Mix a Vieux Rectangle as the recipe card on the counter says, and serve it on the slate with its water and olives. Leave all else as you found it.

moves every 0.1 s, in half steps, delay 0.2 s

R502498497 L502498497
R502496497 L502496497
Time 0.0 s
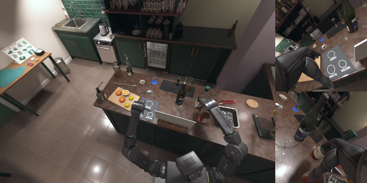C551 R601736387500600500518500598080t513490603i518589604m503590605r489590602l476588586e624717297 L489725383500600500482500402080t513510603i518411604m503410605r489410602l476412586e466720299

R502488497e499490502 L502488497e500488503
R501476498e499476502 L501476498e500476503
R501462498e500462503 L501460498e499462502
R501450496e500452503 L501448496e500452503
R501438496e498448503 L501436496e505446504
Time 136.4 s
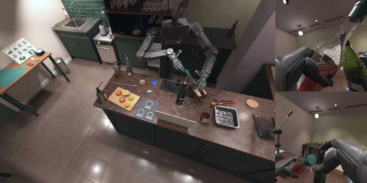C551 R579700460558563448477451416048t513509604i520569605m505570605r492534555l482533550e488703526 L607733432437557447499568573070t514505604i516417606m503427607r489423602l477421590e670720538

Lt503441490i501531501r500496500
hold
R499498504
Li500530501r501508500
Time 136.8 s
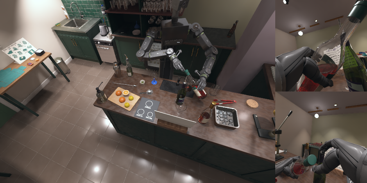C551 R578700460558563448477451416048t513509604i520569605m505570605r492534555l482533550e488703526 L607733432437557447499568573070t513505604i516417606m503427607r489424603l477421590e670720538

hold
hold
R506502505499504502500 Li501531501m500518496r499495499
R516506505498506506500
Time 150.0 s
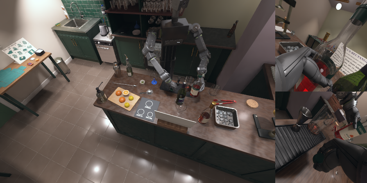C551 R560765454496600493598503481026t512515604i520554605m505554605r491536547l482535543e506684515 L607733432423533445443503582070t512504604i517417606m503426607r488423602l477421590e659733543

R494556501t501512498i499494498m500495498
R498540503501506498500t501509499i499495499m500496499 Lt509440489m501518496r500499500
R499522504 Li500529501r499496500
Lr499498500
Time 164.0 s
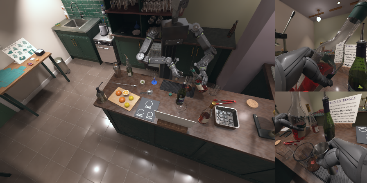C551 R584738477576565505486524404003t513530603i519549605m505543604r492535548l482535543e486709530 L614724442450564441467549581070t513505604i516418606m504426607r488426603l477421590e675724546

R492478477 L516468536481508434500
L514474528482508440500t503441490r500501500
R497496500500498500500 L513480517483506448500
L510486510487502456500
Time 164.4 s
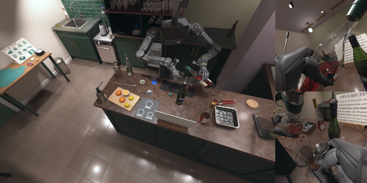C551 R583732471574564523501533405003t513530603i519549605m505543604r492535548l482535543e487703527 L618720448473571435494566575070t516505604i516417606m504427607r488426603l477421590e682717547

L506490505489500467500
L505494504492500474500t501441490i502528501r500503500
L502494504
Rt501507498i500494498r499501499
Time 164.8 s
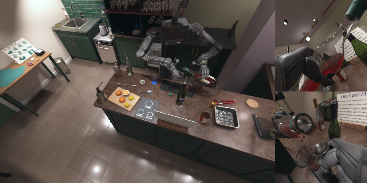C551 R583732470573564523501533405003t513530603i519549605m505543604r492535548l482535543e487703527 L621719449489570430511571570070t516505604i516417606m504427607r488426603l477421590e683715547

L499492504498500496500t500441490r500502500
hold
hold
L498494506t499441490
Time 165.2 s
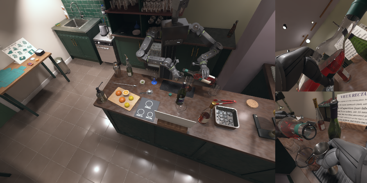C551 R583732470573564523501533405002t512531603i520548604m505543604r491536547l482535543e487703527 L621719448492570429515572568070t516505604i517417606m505427607r488426603l477421590e683715547

hold
L498494506
Lr500504500
hold
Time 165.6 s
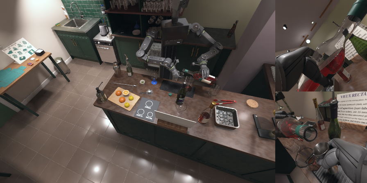C551 R582732470573564523501533405002t512531603i520548604m505543604r491536547l482535543e487703527 L621719448492569428515572568070t514505604i518417606m505427607r488425603l477421590e683715547

hold
hold
hold
hold
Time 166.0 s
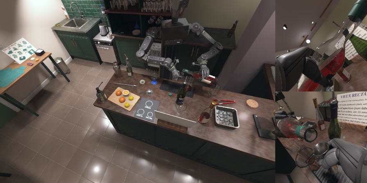C551 R583732470573564523501533405002t512531603i520548604m505543604r491536547l482535543e487703527 L621719448492569428515572568070t514505604i518417606m505427607r488425603l477421590e683715547

hold
hold
L498492506500500497500
Rt503507498 L498492506498500496500
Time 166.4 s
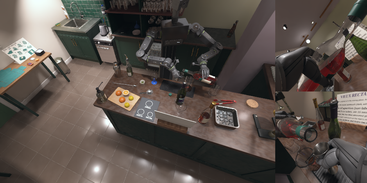C551 R583732470573564523501533405002t512531603i520548604m505543604r491536547l482535543e487703527 L621719448492569428515572568070t514505604i518417606m505427607r488425603l477421590e683715547

L501492506497498493500
L501492506497498493500
L501490506497498493500
L501490506497498493500
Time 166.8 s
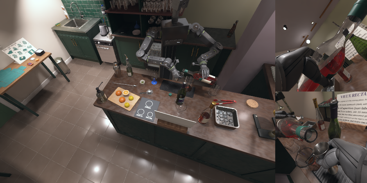C551 R583732470573564523501533405002t513531603i520548604m505543604r491536547l482535543e487703527 L621719448494569428516572568070t514505604i518417606m505427607r488425603l477421590e683715547

L501490506496498492500
L501490506496498492500
L501490506496498492500
L503490507499498492500
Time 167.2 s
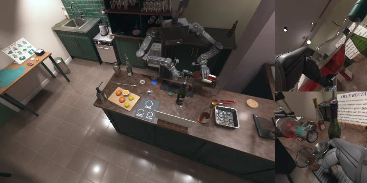C551 R583732470573564523501533405002t513531603i520548604m505543604r491536547l482535543e487703527 L622718448497568427517573567070t514505604i518417606m505427607r488425603l477421590e683715547

L501492508499498492500
L500492507499498492500
L501492506497498493500
L499490504496498495500
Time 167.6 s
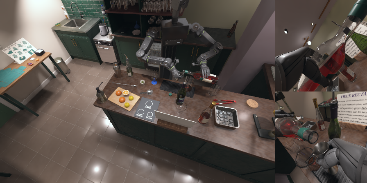C551 R583732470573564523501533405002t513531603i520548604m505543604r491536547l482535543e487703527 L623717449501567426520573566070t514505604i518417606m505427607r488425603l477421590e683715547

hold
hold
L498494506i500527501r501504500
hold
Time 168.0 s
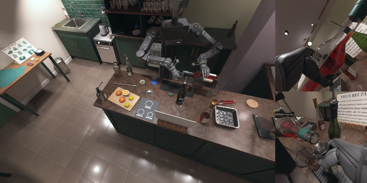C551 R582732470573564523501533405002t513531603i520548604m505543604r491536547l482535543e487703527 L623717448503566425521573565070t513505604i518417606m505427607r488425603l477421590e683715547

hold
Rt501506498m499500500
hold
hold
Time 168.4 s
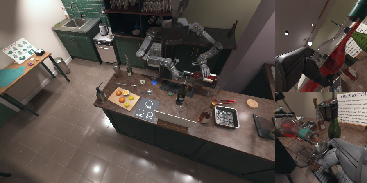C551 R583732470573564523501533405002t513531603i520548604m505543604r491536547l482535543e487703527 L623717448503566425520573565070t513505604i518417606m505427607r489425603l477421590e683715547

hold
hold
hold
hold
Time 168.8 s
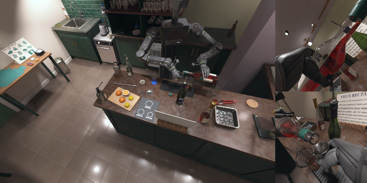C551 R583732470573564523501533405002t513531603i520548604m504543604r491536547l482535543e487703527 L623717448503566425520573565070t513505604i518417606m505427607r489425603l477421590e683715547

hold
hold
hold
L498492506500500497500
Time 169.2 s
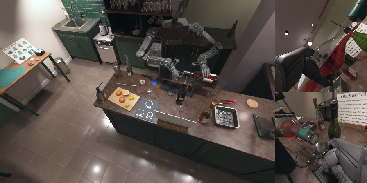C551 R583732470573564523501533405002t513531603i520548604m504543604r491536547l482535543e487703527 L623717448503566425520573565070t513505604i518417606m505426607r489425603l477421590e683715547

L498490506
Rt500505499i498494498m501499500
L498490506500500497500
hold
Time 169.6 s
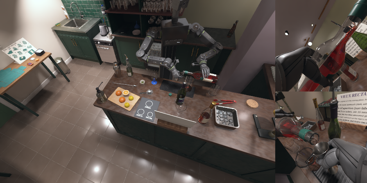C551 R583732470573564523501533405002t513531603i520548604m504543604r491536547l482535543e487703527 L623717449503566425521573565070t513505604i518417606m505426607r489425603l477421590e683715547

hold
hold
hold
hold
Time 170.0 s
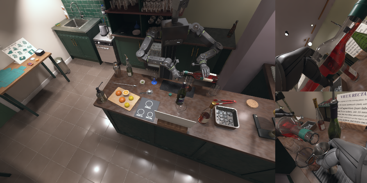C551 R583732470573564523501533405002t512530603i519546604m505543605r491536547l482535543e487703527 L623716449504566425521573565070t513505604i518417606m505426607r489425603l477421590e683715547

hold
hold
hold
Rt502507498i500496498
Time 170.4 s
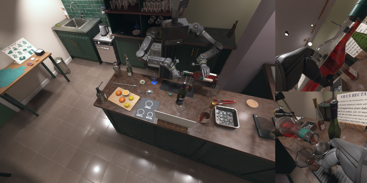C551 R583732470573564523501533405002t512530603i519546604m505543605r491536547l482535543e487703527 L623716449504566425521573565070t513505604i518417606m505426607r489425603l477421590e683715547

hold
hold
hold
L498492506500500497500
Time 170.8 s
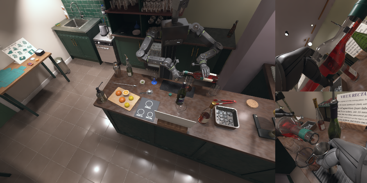C551 R583732470573564523501533405001t513531603i519546603m505543605r491536547l482535543e487703527 L623716449504566425521573565070t513505604i518417606m505426607r489425603l477421590e683715547

L498490506
Rt501505499i499498500m500499499
L498492503500500497500
Le499494494
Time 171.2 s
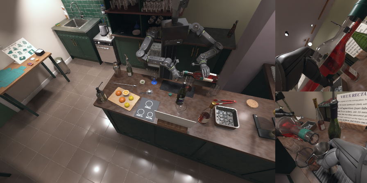C551 R583732470573564523501533405001t513531603i519546603m505543605r491536547l482535543e487703527 L623716449504565425522573565070t513505604i518417606m505426607r489425603l477421590e683714547

hold
L498492506
hold
hold
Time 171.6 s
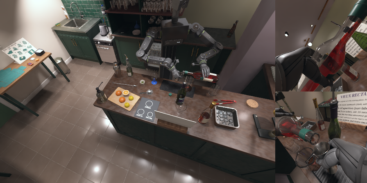C551 R582732470573564523501533405002t513531603i519547604m505543604r491536547l482535543e487703527 L623716448505565424522573565070t513505604i518418606m505426607r489425603l477421590e683714546

L498494506
hold
hold
hold
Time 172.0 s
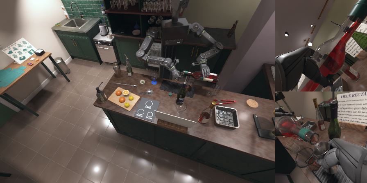C551 R583732470573564523501533405002t513531603i519547604m505543604r491536547l482535543e487703527 L623716448505565424522573565070t513505604i518418606m505426607r489425603l477421590e683714546

hold
hold
hold
hold
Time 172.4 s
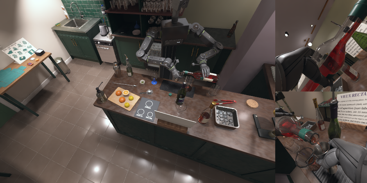C551 R583732470573564523501533405002t513531603i519547604m505543604r491536547l482535543e487703527 L623716448505565424522573565070t513505604i518418606m505426607r489425603l477421590e683714546

hold
hold
hold
Lt502442490i499527501r501505500
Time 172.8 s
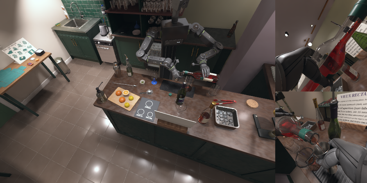C551 R583732470573564523501533405002t513531603i519547604m505543604r491536547l482535543e487703527 L623716448505565424522573565070t513505604i518418606m505426607r489425603l477421590e683714546

hold
hold
hold
hold
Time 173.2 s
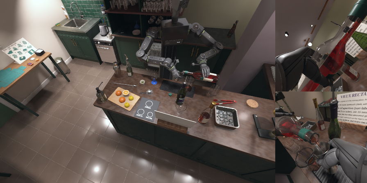C551 R583732470573564523501533405002t513531603i519547604m505543604r491536547l482535543e487703527 L623716448505565424522573565070t514505604i518417606m505427607r489425603l477421590e683714546

hold
hold
hold
hold
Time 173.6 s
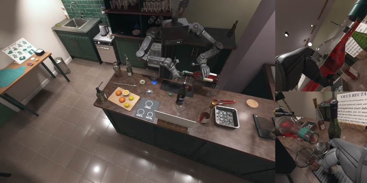C551 R583732470573564523501533405002t513531603i519547604m505543604r491536547l482535543e487703527 L623716448505565424522573565070t514505604i518417606m505427607r489425603l477421590e683714546

L498502506503500507500
L495514506505500516500
L495528506510500527500
L494534508513500534500
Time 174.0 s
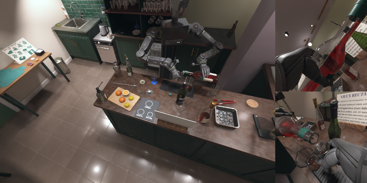C551 R582732470574564523501533405002t513531603i519547604m505543604r491536547l482535543e487703527 L623717449503566425521573565070t514505604i518417606m505426607r489425603l477421590e683714547

L494534508512500531500
L495526506510500527500
L495516506507500517500r500504500e498506503
Le498500499
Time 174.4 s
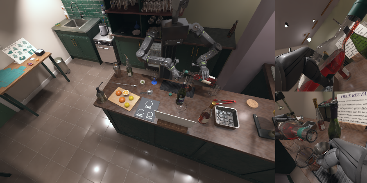C551 R583732470573564523501533405002t513531603i519547604m505543604r491536547l482535543e487703527 L622723449491571430508571570070t514505604i518417606m505427607r489426603l477421590e682718549

L498496506
hold
hold
hold
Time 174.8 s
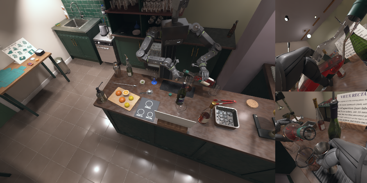C551 R583732470573564523501533405002t513531603i519547604m505543604r491536547l482535543e487703527 L621725449486572432503569572070t514505604i517417606m505427607r489426603l477421590e682718549

hold
hold
hold
hold
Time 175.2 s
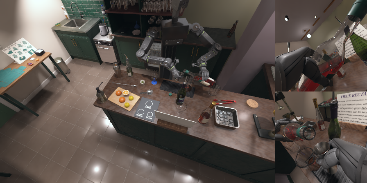C551 R583732470573564523501533405002t513531603i519547604m505543604r491536547l482535543e487703527 L622725449486572432503569572070t514505604i517417606m505427607r489426603l477421590e682718549

hold
hold
hold
hold
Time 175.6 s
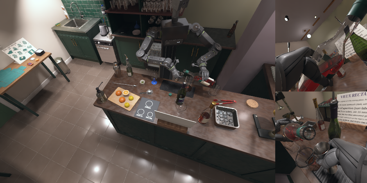C551 R583732470573564523501533405002t513531603i519547604m505543604r491536547l482535543e487703527 L622725449486572432503569572070t514505604i517417606m505427607r489426603l477421590e682718549

hold
hold
hold
hold
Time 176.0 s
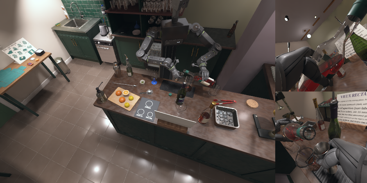C551 R583732470573564523501533405002t513531603i519547604m505543604r491536547l482535543e487703527 L622725449486572432503569572070t514505604i517417606m505427607r489426603l477421590e682718549

hold
hold
hold
hold
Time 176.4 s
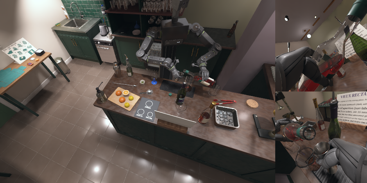C551 R583732470573564523501533405002t513531603i519547604m505543604r491536547l482535543e487703527 L622725449486572432503569572070t514505604i517417606m505427607r489426603l477421590e682718549

hold
hold
hold
hold
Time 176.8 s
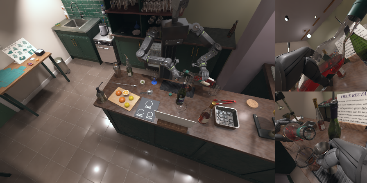C551 R583732470573564523501533405002t513531603i519547604m505543604r491536547l482535543e487703527 L622725449486572432503569572070t514505604i517418606m505427607r489426603l477421590e682718549

Lt500442490i500527501
hold
hold
hold
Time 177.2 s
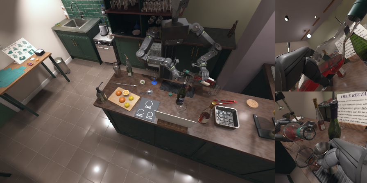C551 R583732470573564523501533405002t513531603i519547604m505543604r491536547l482535543e487703527 L622725449486572432503569572070t514505604i517417606m505427607r489426603l477421590e682718549

hold
hold
hold
hold
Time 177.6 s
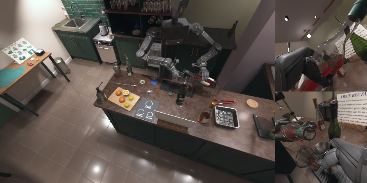C551 R583732470573564523501533405002t513531603i519547604m505543604r491536547l482535543e487703527 L622725449486572432503569572070t513505604i517417606m505427607r489426603l477421590e682718549

hold
hold
hold
hold
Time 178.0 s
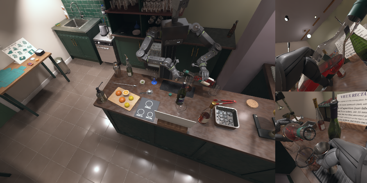C551 R583732470573564523501533405002t513531603i519547604m505543604r491536547l482535543e487703527 L622725449486572432503569572070t513505604i517417606m505426607r489426603l477421590e682718549

hold
hold
hold
hold
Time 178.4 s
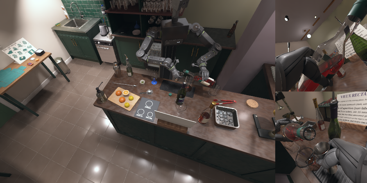C551 R583732470573564523501533405002t513531603i519547604m505543604r491536547l482535543e487703527 L622725449486572432503569572070t513505604i517417606m505426607r489426603l477421590e682718549

hold
hold
hold
hold
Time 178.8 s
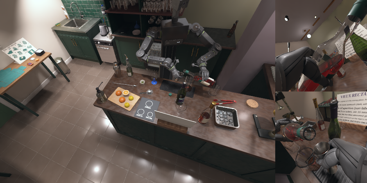C551 R583732470573564523501533405002t513531603i519547604m505543604r491536547l482535543e487703527 L622725449486572432503569572070t513505604i517417606m505426607r489426603l477421590e682718549

hold
hold
hold
hold
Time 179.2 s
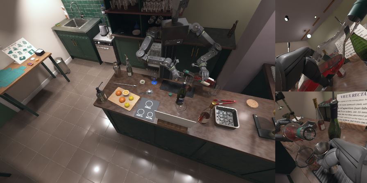C551 R583732470573564523501533405002t513531603i519547604m505543604r491536547l482535543e487703527 L622725449486572432503569572070t513505604i517417606m505426607r489426603l477421590e682718549

hold
hold
hold
Rt500506498i500497499m499498499
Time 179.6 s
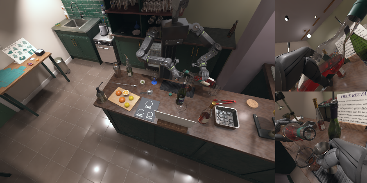C551 R583732470573564523501533405002t513531603i519547604m505543604r491536547l482535543e487703527 L622725449486572432503569572070t513505604i517417606m505426607r489426603l477421590e682718549

hold
hold
hold
hold
